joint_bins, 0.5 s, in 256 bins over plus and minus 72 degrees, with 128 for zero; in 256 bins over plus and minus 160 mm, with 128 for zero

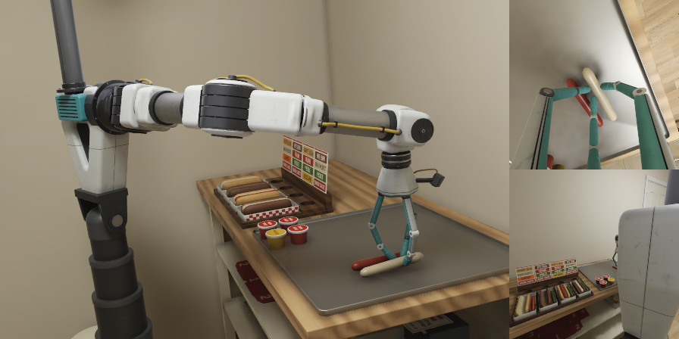R joints 75 101 -89 73 -83 77 -30, 305 -732 34, 0 0 -100, -100 -1 0, 20, tips 0 -15 199, 20 10 201, -11 6 199. Torso joints 386. Base. Camera -625 -1296 504, 67 71 -23, 71 -70 -10

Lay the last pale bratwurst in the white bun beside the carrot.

128 128 128 128 128 128 128 56 128 120 128 132 131 127 120 133 128 128 128 128 128
